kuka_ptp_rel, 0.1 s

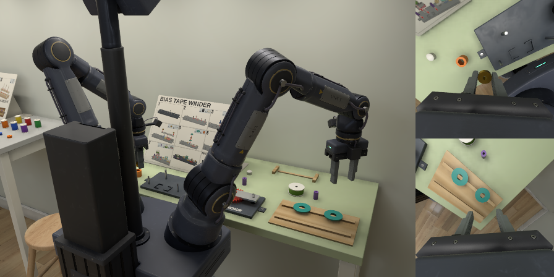R joints 23 10 -14 92 -15 67 -78, 355 -491 153, 0 0 -100, 71 -70 0, 50. L joints 15 -1 22 137 -27 50 -8, 272 219 87, 0 1 -100, -55 -84 -1, 29. Torso joints 493. Base. Camera -662 -608 663, 81 46 -37, 48 -87 -2

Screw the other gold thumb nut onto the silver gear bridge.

L: PTP_REL {A1 -3.63, A2 2.81, A3 2.78, A4 -1.18, A5 -0.60, A6 1.19, A7 8.23}
L: GRIP(0.0)
